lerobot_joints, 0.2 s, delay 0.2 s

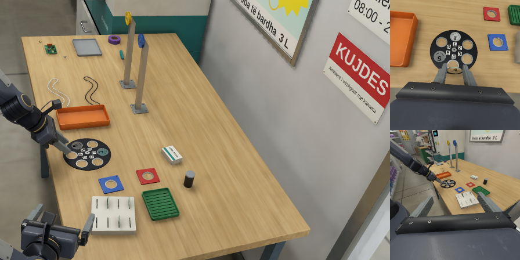R joints 40 -8 -3 127 61 76 50, 354 -237 245, 57 78 -27, 81 -58 2, 110. L joints 16 24 18 126 60 -18 97, 495 197 53, 62 -10 -77, -16 -99 0, 37. Torso joints 495. Camera 126 -936 1109, 48 62 -61, 85 -49 18
{"right_j1.pos": 39.7, "right_j2.pos": -7.8, "right_j3.pos": -2.8, "right_j4.pos": 126.6, "right_j5.pos": 61.0, "right_j6.pos": 75.9, "right_j7.pos": 49.7, "right_grip.pos": 100, "left_j1.pos": 15.9, "left_j2.pos": 24.1, "left_j3.pos": 17.8, "left_j4.pos": 125.6, "left_j5.pos": 60.5, "left_j6.pos": -17.8, "left_j7.pos": 96.7, "left_grip.pos": 33, "t1.pos": 495.1}

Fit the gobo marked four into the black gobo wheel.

{"right_j1.pos": 39.7, "right_j2.pos": -7.9, "right_j3.pos": -2.8, "right_j4.pos": 126.6, "right_j5.pos": 61.1, "right_j6.pos": 75.8, "right_j7.pos": 49.7, "right_grip.pos": 100, "left_j1.pos": 18.0, "left_j2.pos": 25.6, "left_j3.pos": 18.7, "left_j4.pos": 125.7, "left_j5.pos": 56.7, "left_j6.pos": -18.7, "left_j7.pos": 99.2, "left_grip.pos": 32, "t1.pos": 495.1}
